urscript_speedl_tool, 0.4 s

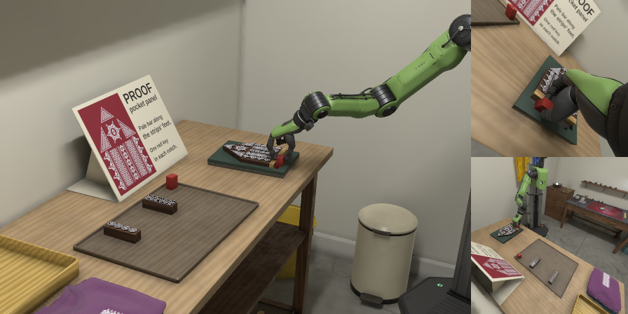R 177 803 1943, 3 99 12, -94 -1 35, 21, tips 15 29 125, 23 64 125, 7 65 125, -10 43 55. Base. Camera 854, 1 39 92, 100 -3 0

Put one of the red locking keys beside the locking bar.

speedl(in_tool([0.000, 0.002, -0.006, 0.00, 0.00, 0.00]), a=5)
rq_move(188)
set_thumb([0.000, -0.003, 0.000])
set_index([0.000, 0.003, 0.000])
set_middle([0.000, 0.003, 0.000])
set_ring([0.000, 0.000, 0.000])
set_base([0.000, 0.000, 0.000])
